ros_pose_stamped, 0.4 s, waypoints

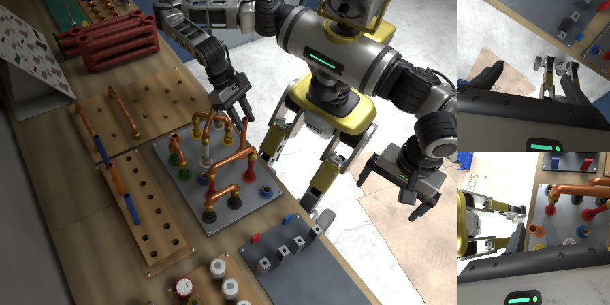R 309 -81 968, -4 59 -80, 100 7 0, 34. L 320 310 1044, 0 0 -100, 0 -100 0, 110. Base. Camera 827 283 1682, -46 -37 -81, -66 75 4
right_pose: {position: {x: 0.3092, y: -0.0809, z: 0.9679}, orientation: {x: -0.649, y: -0.693, z: -0.214, w: 0.228}}
right_gripper: {position: 0.0343}
left_pose: {position: {x: 0.3201, y: 0.3098, z: 1.0441}, orientation: {x: -1.000, y: 0.000, z: 0.000, w: 0.000}}
left_gripper: {position: 0.1100}
base: {forward: 0.0000, left: 0.0000, turn_left: 0.000}

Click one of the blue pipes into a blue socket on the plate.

right_pose: {position: {x: 0.3101, y: -0.0818, z: 0.9905}, orientation: {x: -0.651, y: -0.692, z: -0.213, w: 0.227}}
right_gripper: {position: 0.0362}
left_pose: {position: {x: 0.3200, y: 0.3100, z: 1.0433}, orientation: {x: -1.000, y: 0.000, z: 0.000, w: 0.000}}
base: {forward: -0.0001, left: 0.0000, turn_left: 0.000}
